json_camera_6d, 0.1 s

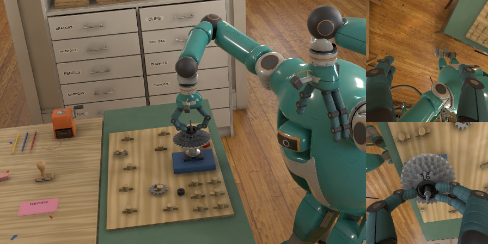R 30 26 1939, 8 88 47, -100 4 9, 32, tips 0 -26 130, 12 23 130, -12 23 131. L 314 -2 1277, 7 88 47, -42 -40 81, 126, tips 0 75 145, 12 -74 147, -12 -74 147. Base. Camera 1092, -7 -88 -47
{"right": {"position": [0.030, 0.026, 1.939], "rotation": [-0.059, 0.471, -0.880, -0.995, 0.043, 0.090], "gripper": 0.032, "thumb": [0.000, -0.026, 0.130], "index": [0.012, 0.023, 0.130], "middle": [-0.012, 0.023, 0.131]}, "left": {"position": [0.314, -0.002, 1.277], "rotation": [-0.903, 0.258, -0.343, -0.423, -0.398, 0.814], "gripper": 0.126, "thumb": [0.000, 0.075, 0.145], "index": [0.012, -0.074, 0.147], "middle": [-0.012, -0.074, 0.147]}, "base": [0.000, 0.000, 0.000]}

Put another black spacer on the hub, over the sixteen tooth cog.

{"right": {"position": [0.028, 0.026, 1.940], "rotation": [-0.059, 0.471, -0.880, -0.995, 0.042, 0.090], "gripper": 0.018, "thumb": [0.000, -0.021, 0.127], "index": [0.012, 0.018, 0.129], "middle": [-0.012, 0.020, 0.129]}, "left": {"position": [0.314, -0.002, 1.277], "rotation": [-0.903, 0.258, -0.343, -0.423, -0.398, 0.814], "gripper": 0.126, "thumb": [0.000, 0.075, 0.145], "index": [0.012, -0.074, 0.147], "middle": [-0.012, -0.074, 0.147]}, "base": [0.000, 0.000, 0.000]}
